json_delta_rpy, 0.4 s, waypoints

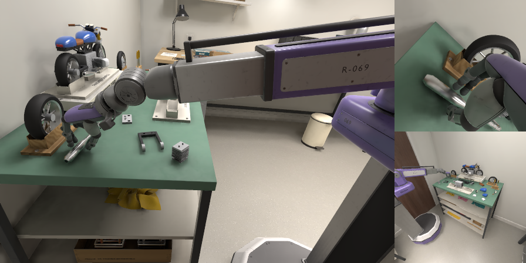R 808 -99 884, 19 -14 -97, 97 -13 21, 26, tips 15 27 122, 24 68 123, 6 68 123, -9 31 79, -18 32 70. Base. Camera 566 376 1201, -11 -87 -48, -99 7 11

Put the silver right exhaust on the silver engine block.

{"arm": {"position": {"x": 0.7, "y": 0.0, "z": -2.7}, "grip": 0.11, "thumb": {"thumb_x": 0.1, "thumb_y": 6.9, "thumb_z": 0.0}, "index": {"index_x": 0.0, "index_y": -9.4, "index_z": -1.0}, "middle": {"middle_x": 0.0, "middle_y": -9.6, "middle_z": -0.1}, "ring": {"ring_x": 0.0, "ring_y": 0.0, "ring_z": -1.2}, "little": {"little_x": 0.3, "little_y": 0.3, "little_z": 0.8}}, "base": {"forward": -0.1, "left": 0.0, "turn_left": 0.0}}
